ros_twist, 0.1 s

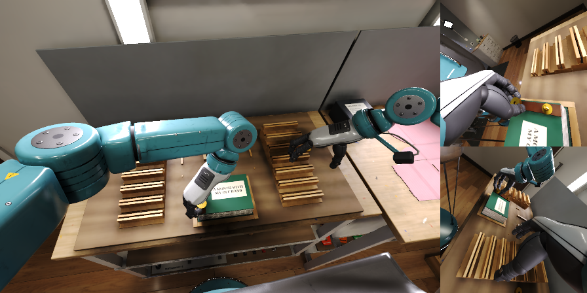R 374 -317 943, -1 0 -100, 45 89 0, 89, tips 15 -4 124, 24 99 126, 7 99 125. L 343 -10 887, 0 0 -100, 61 -79 0, 15, tips 19 -32 125, 24 -61 125, 5 -64 125. Base. Head -12 52. Camera 133 -15 1383, 60 -13 -79, -20 -98 0

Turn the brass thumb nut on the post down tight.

right_twist: {linear: {x: 0.097, y: -0.076, z: -0.022}, angular: {x: -0.01, y: -0.07, z: -1.05}}
right_gripper: {position: 0.068}
right_thumb: {thumb_x: 0.002, thumb_y: 0.028, thumb_z: -0.002}
right_index: {index_x: -0.001, index_y: -0.040, index_z: -0.002}
right_middle: {middle_x: 0.000, middle_y: -0.056, middle_z: -0.001}
left_twist: {linear: {x: 0.000, y: 0.000, z: 0.000}, angular: {x: 0.00, y: 0.00, z: 0.00}}
left_gripper: {position: 0.017}
left_thumb: {thumb_x: 0.000, thumb_y: 0.000, thumb_z: 0.000}
left_index: {index_x: 0.000, index_y: 0.000, index_z: 0.000}
left_middle: {middle_x: -0.003, middle_y: -0.011, middle_z: 0.001}
cmd_vel: {linear: {x: 0.000, y: 0.000}, angular: {z: 0.00}}
head: {pan: 0.00, tilt: 0.00}
